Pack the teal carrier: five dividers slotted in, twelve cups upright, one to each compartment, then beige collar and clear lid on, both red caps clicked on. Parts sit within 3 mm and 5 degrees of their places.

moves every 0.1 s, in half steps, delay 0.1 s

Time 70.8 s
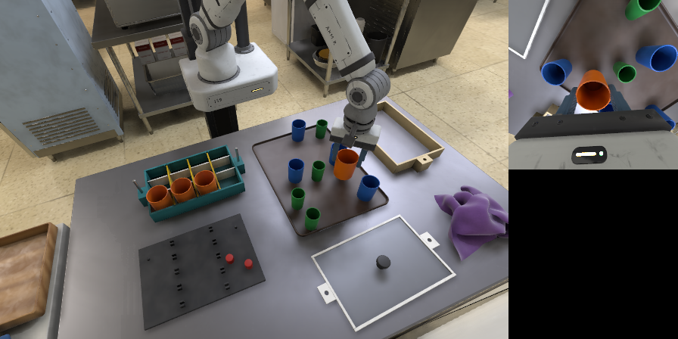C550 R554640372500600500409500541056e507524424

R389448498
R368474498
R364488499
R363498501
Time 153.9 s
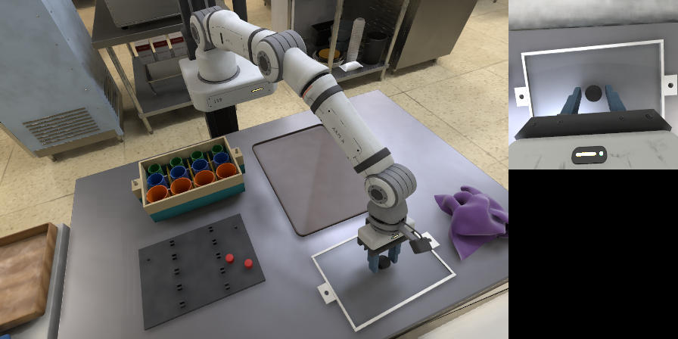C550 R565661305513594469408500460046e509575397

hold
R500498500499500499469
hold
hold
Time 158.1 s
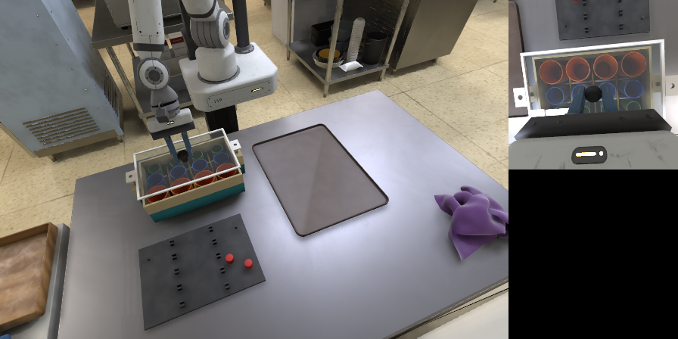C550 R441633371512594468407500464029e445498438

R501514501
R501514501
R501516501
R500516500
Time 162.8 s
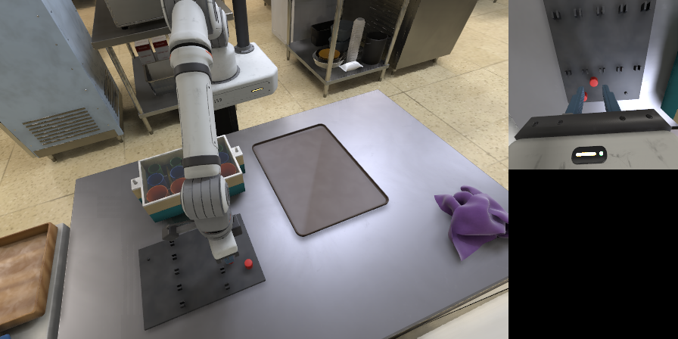C550 R473649310500600500464500593034e464545391

R500550503
R500552500
R500542500
R500528500500502500500
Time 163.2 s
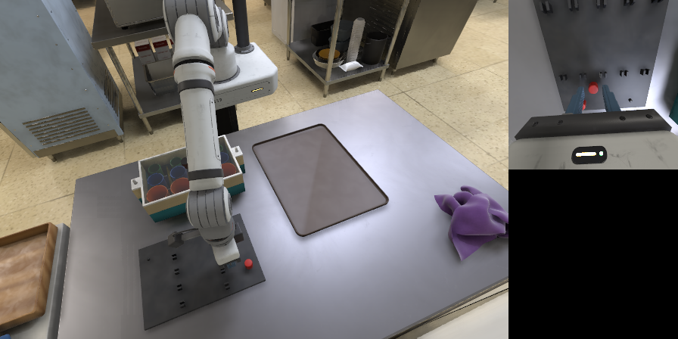C550 R473659310500600500464500593034e464549389

R500516500
R500506500
hold
R500500500500500500474
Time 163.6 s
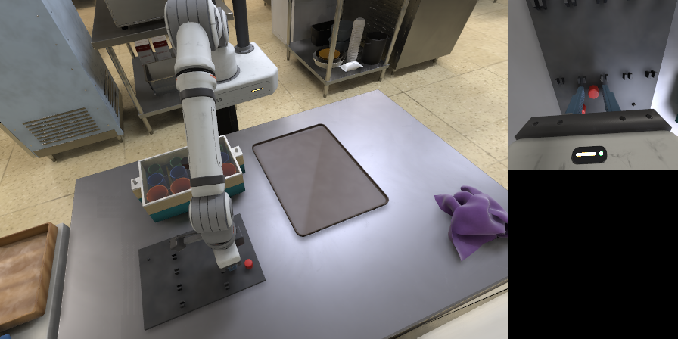C550 R473662310500600500464500593034e464552388

hold
hold
hold
hold
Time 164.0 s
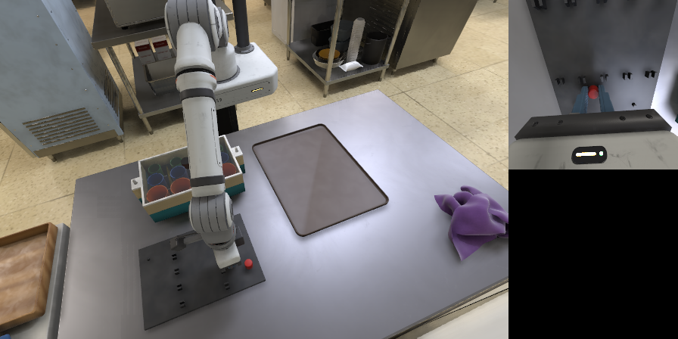C550 R473662310500600500464500593019e464552388

hold
R500476500
R500448503500498500500
R501412514500494500500
R502394531500490500500
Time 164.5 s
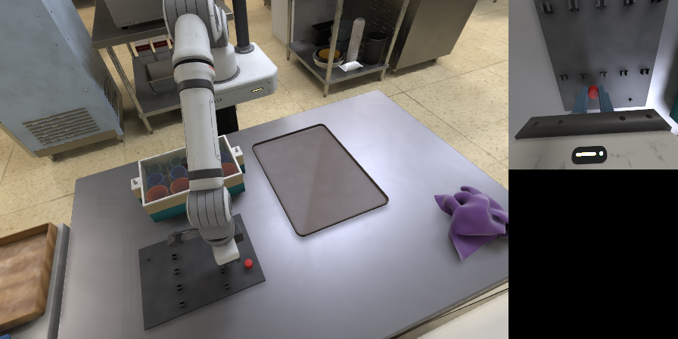C550 R473655310500600500464500593019e464549389

R503392562500480500500
R505408593500468500500
R507436621501458501500
R508460636501454501500
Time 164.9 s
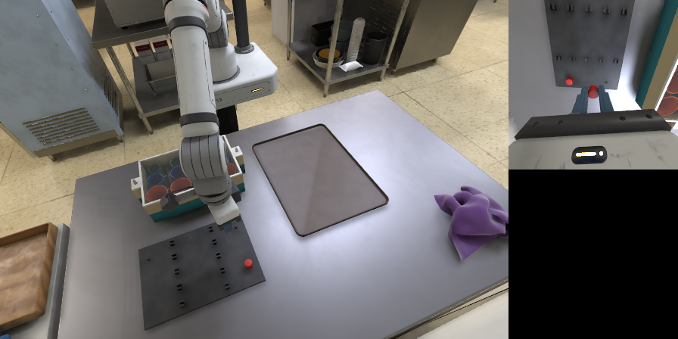C550 R474636324500600499449501586019e464529400

R507482643503450500500
R507494643503450500500
R508500644503450500500
R508500644501450501500
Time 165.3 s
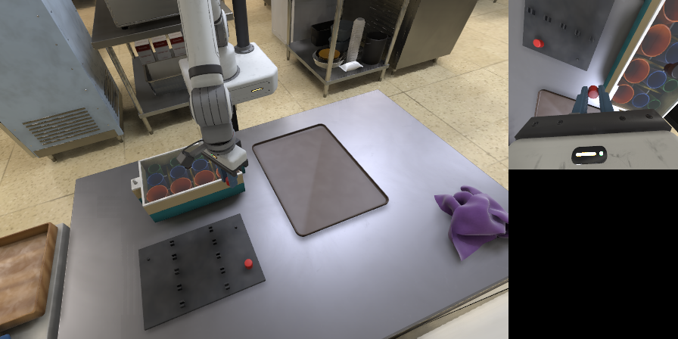C550 R475632352500600499423501564019e464511418

R506500640501452501500
R506502629500456500500
R506508599501464499500
R504514568503476500500
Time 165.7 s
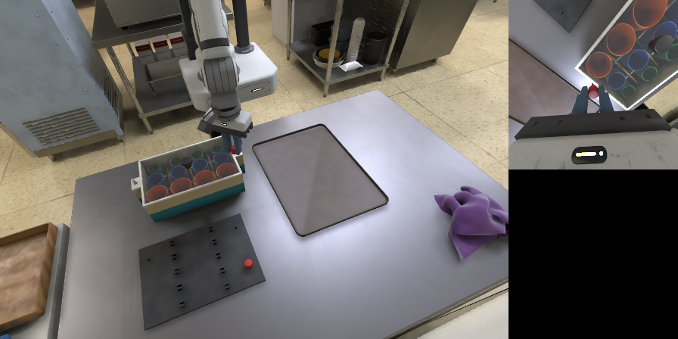C550 R476632379500600499407500536019e464500434

R502512531503488500500
R502506510
R500500500500500500500
hold
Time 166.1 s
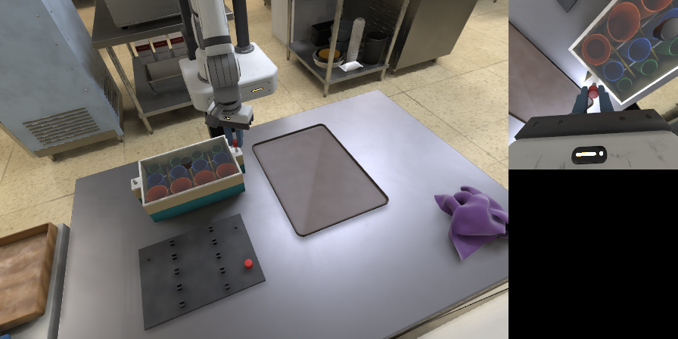C550 R476634386500600500404500528019e464498437

hold
R499502501
R497506503
R499510504
R500512503
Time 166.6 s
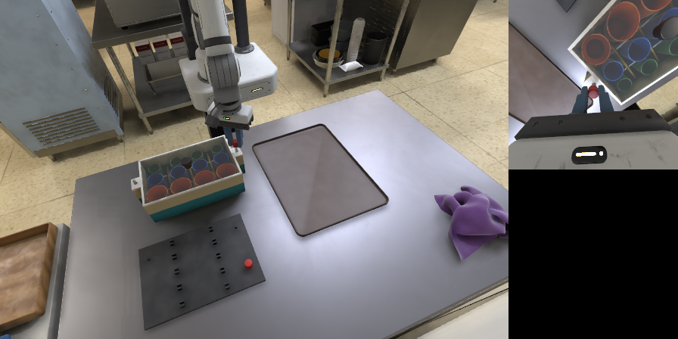C550 R476635386500600500404500528019e465499437

R499512501
R499512501
R499512501
R500512500
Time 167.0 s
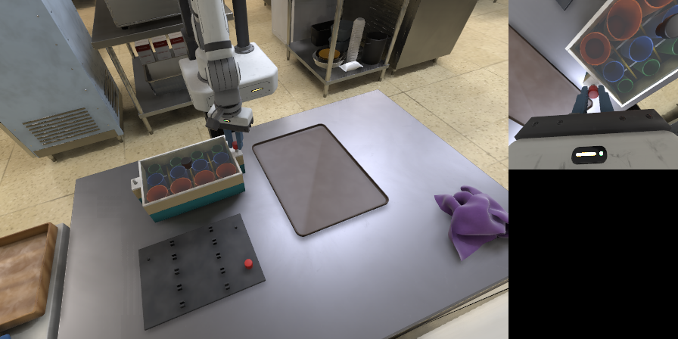C550 R476637386500600500404500528019e465500435

R500512500
R500512500
R500512500
R500512500
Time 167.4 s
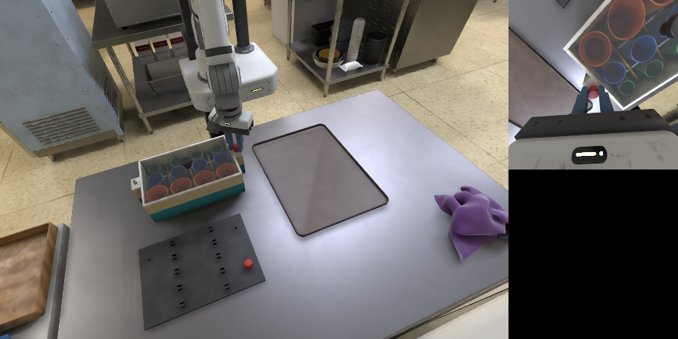C550 R476640386500600500404500528019e465501433

R500512500
R500512500
R500514500
hold
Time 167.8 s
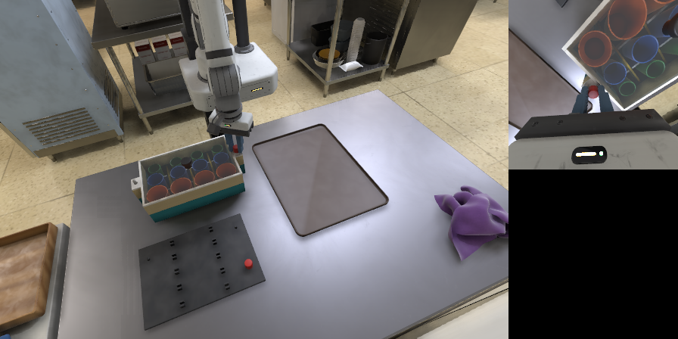C550 R476641386500600500404500528019e466501431

R501500499
hold
hold
hold
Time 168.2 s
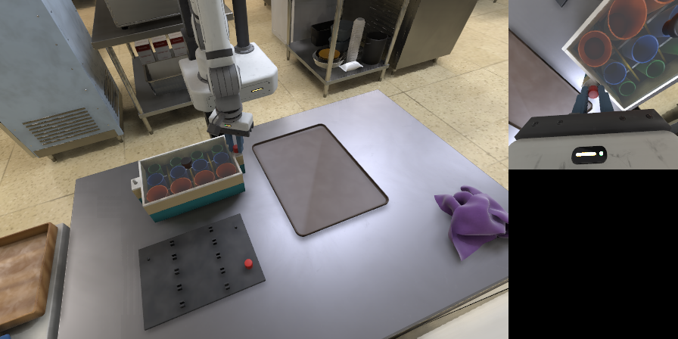C550 R476641386500600500404500528019e466501432

hold
hold
R500498500
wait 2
R500496500500500500511
hold
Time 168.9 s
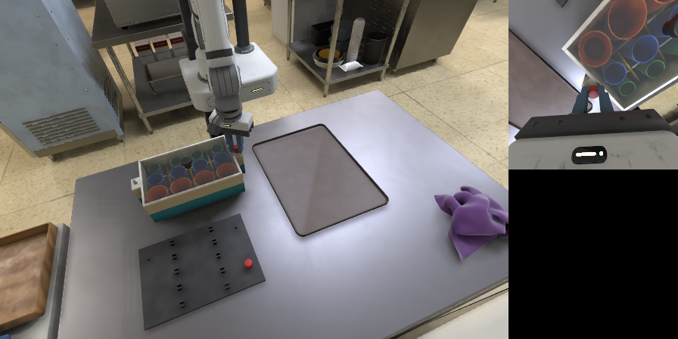C550 R476641386500600500404500528019e466501432

hold
hold
R500488500
R500464500
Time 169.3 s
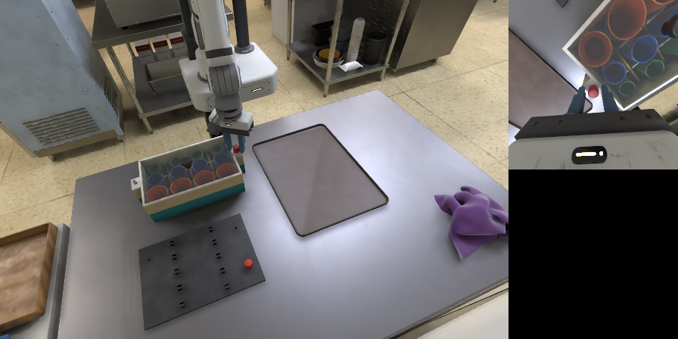C550 R476640386500600500404500528030e465501432

R503452476500500500504
R507456432
R512472390500500500500
R515488366
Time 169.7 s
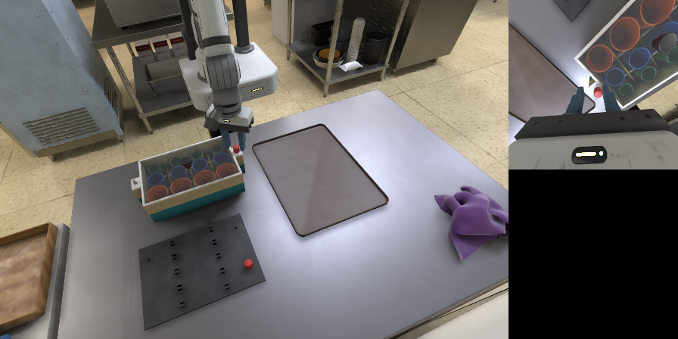C550 R477632378500600500404500528034e465499435

R516496359
R516500356
R515502355
R513504356
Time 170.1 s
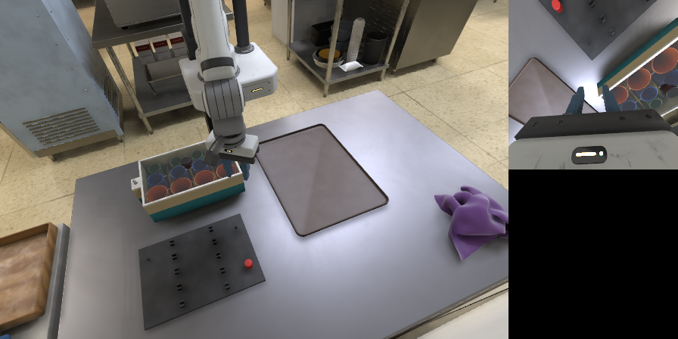C550 R480631349500600501404500528034e467509420

R513510356
R515520358
R514540370
R512566387
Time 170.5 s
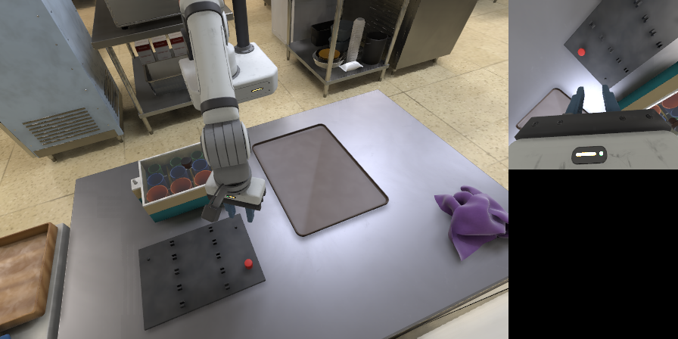C550 R484633321500600501404500528034e469527403

R510578420
R505574456
R502550483
R500524497
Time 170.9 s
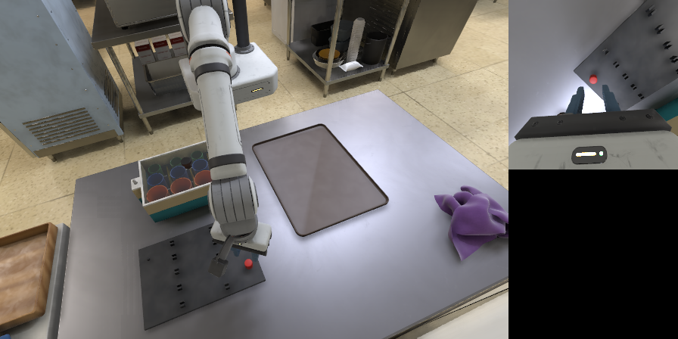C550 R485648307500600501404500528034e470548390

hold
hold
hold
R500522500
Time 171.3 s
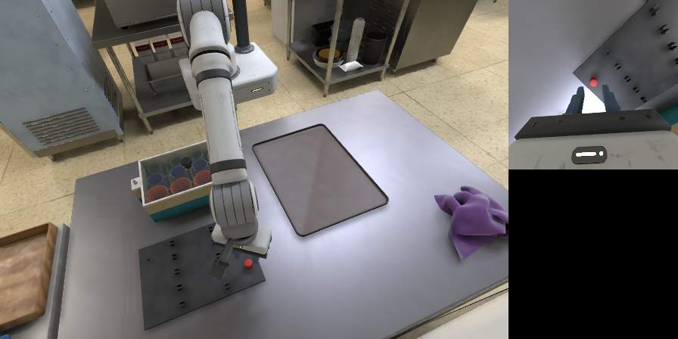C550 R485649307500600500404500528034e470550389

R499544501
R499556501
R500548500
R500536500
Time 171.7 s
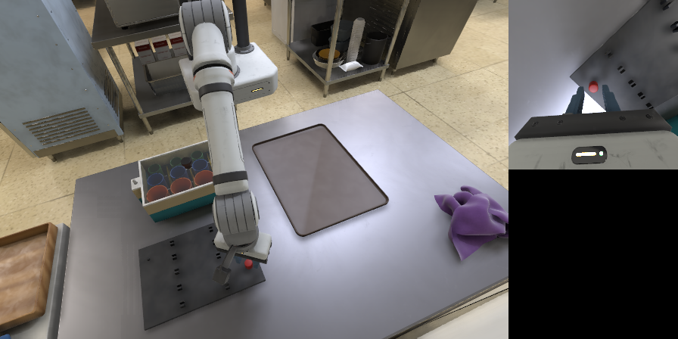C550 R485658307500600500404500528034e471554388

R500524500
R500512500
hold
hold
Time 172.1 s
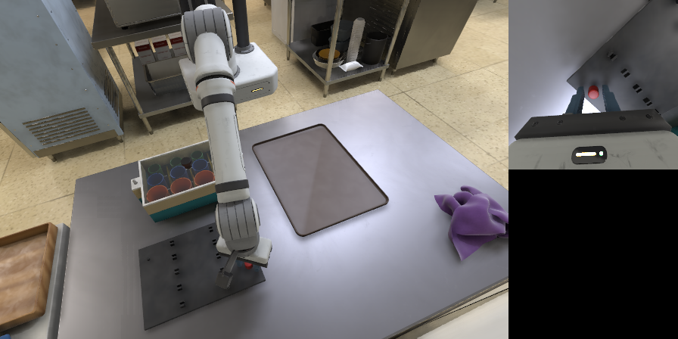C550 R485662307500600500404500528034e471557386

R500500500500500500474
hold
hold
hold
hold
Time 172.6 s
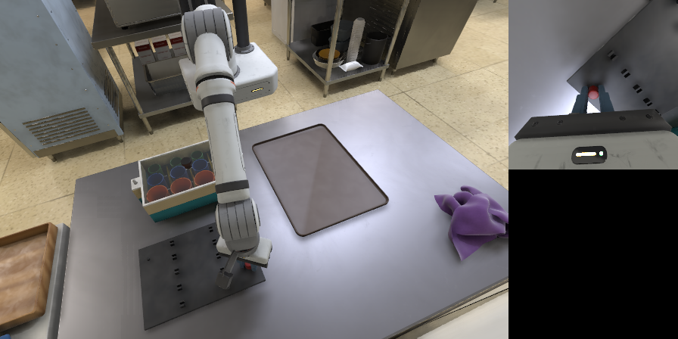C550 R485662307500600500404500528019e471558386

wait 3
R500474500
R497444503
R486406509
R469388523
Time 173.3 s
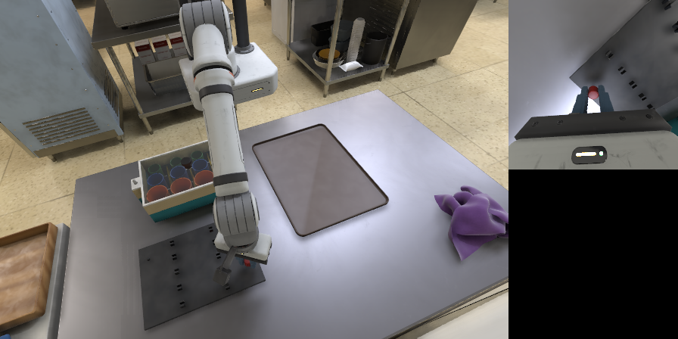C550 R485655307500600500404500528019e471554388

R440392540
R411412560
R391444574
R380466580
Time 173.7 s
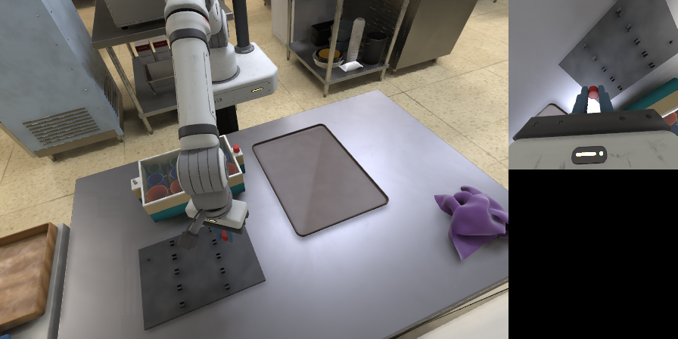C550 R471635316500600499404500528019e464535396

R377488583
R374496584
R376500585
R376500585
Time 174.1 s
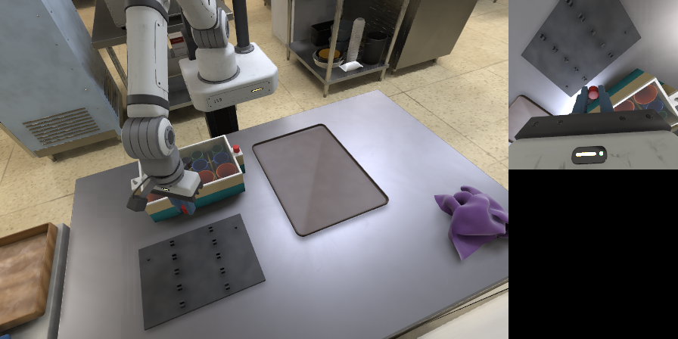C550 R446633332501600500404501528019e452521406

R377500583
R376500582
R380500580
R388500574
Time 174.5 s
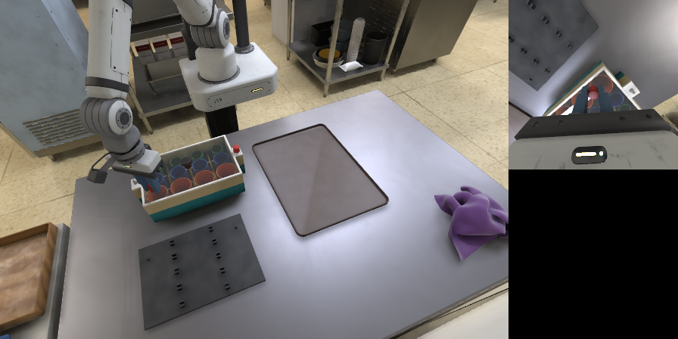C550 R421633348501600500404501528019e440513416

R413506559
R440514540501502501500
R471512520
hold
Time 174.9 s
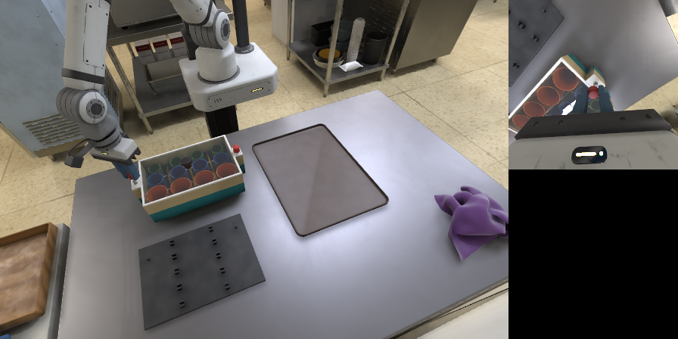C550 R405634359500600500404500529019e431511421

R500500500
hold
hold
R500502497
R500506497
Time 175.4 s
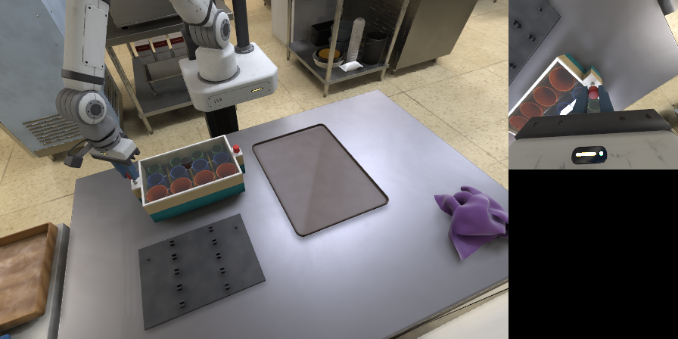C550 R405635359500600500404500529019e430511421

R501510499
R501512499
R500512500
R500512500
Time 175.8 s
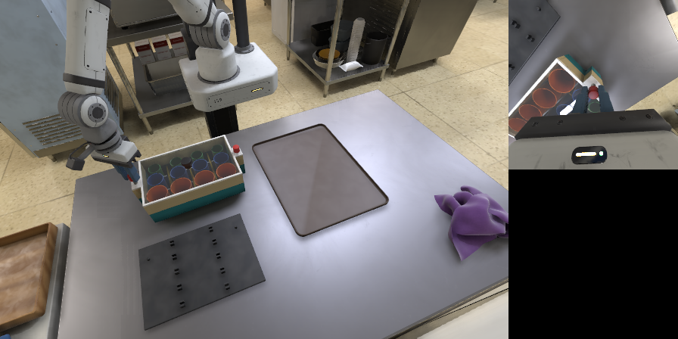C550 R405637359500600500404500529019e430512420

R501512501
R501512501
R501514501
R500514503
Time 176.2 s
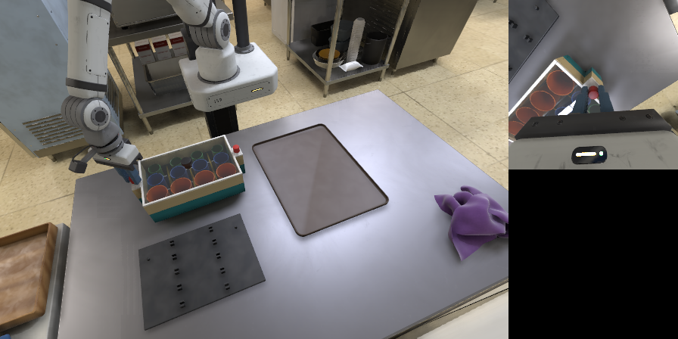C550 R405639359500600500404500529019e429513419

R500512503500500500500
R500512503
R501514501
hold
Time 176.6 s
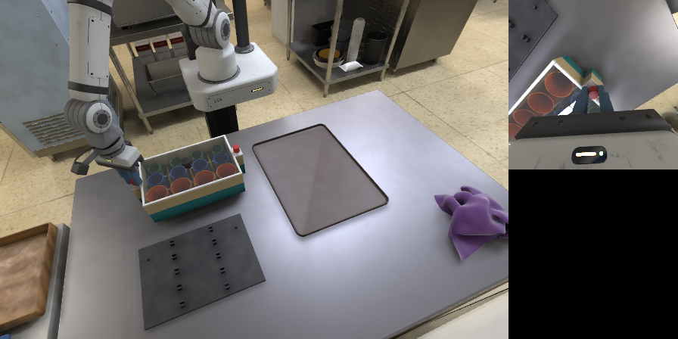C550 R405641359500600499404500529019e429514418

hold
R500506503
R500500503
R500498503
hold
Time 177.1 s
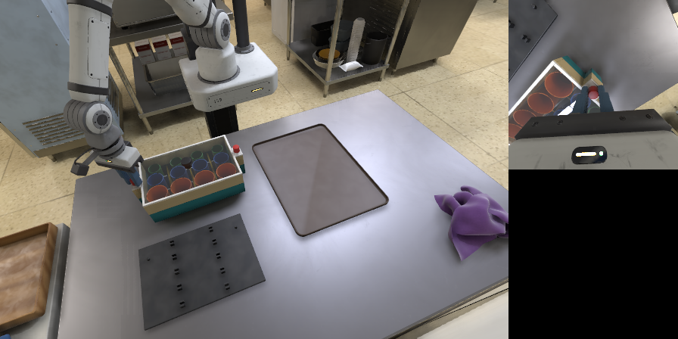C550 R405641359500600500404500529019e429514418

hold
R500498500
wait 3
R500498500499500501511
hold
hold
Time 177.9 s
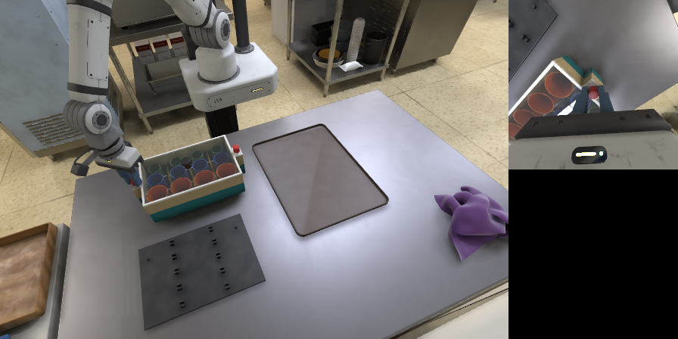C550 R405641359500600500404500529019e429515418

R500500500500500500500
R499492501
R500472503
R499444501500500500530
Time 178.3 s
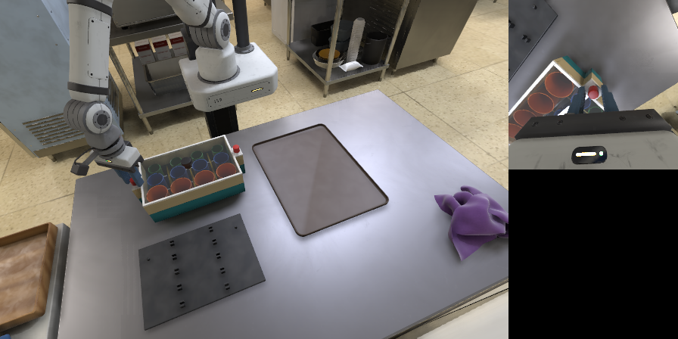C550 R405640359500600500404500529030e429514418

R493414499
R478400491
R457402485
R444426479
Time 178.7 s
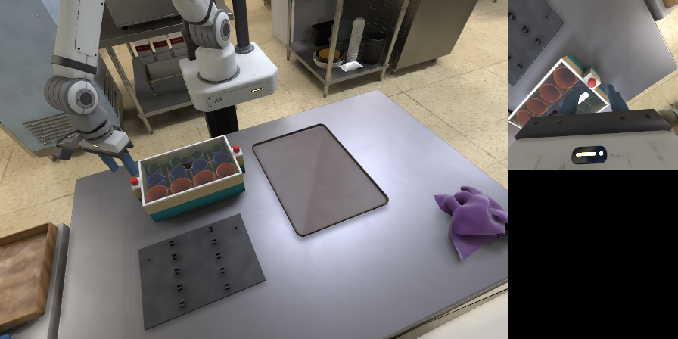C550 R403625358500600500404500529056e431508425

R445468480
R461500487
R481510494
hold
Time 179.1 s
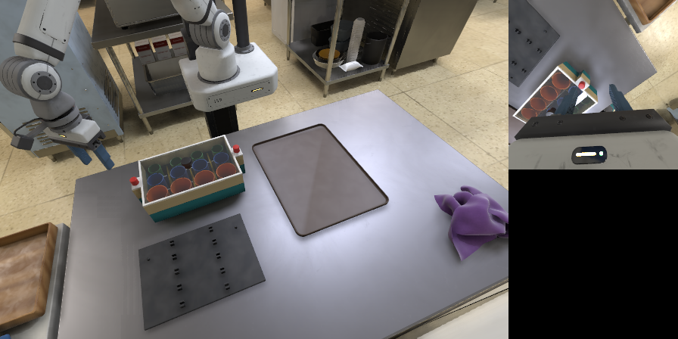C550 R393616354500600500404500529060e428509426

hold
hold
hold
hold
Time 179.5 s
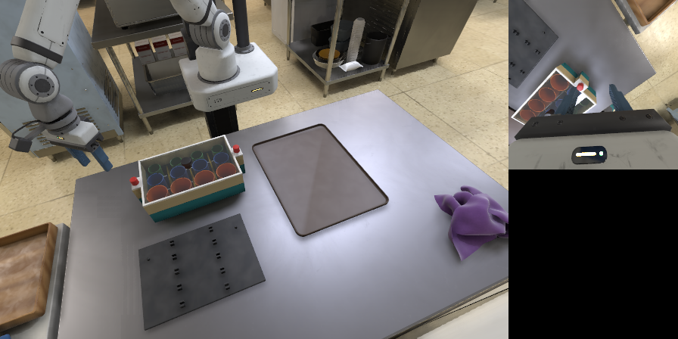C550 R393617354500600500404500529060e427509425

hold
hold
hold
hold
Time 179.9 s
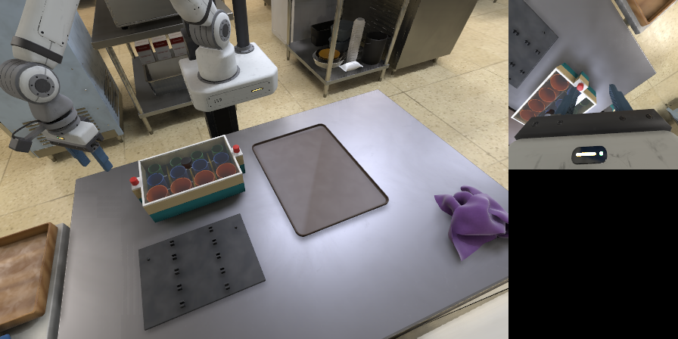C550 R393617354500600500404500529060e427509426

hold
hold
hold
hold
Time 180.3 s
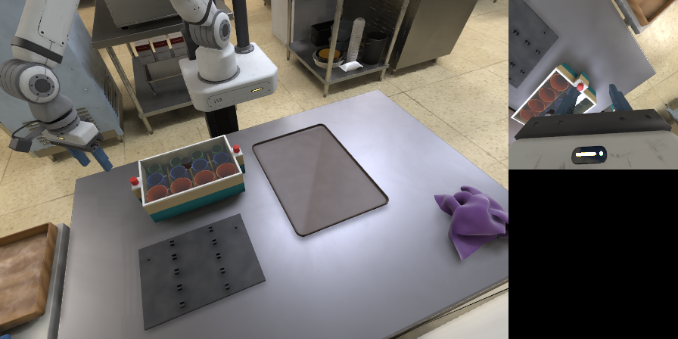C550 R393617354500600500404500529060e427509426

done
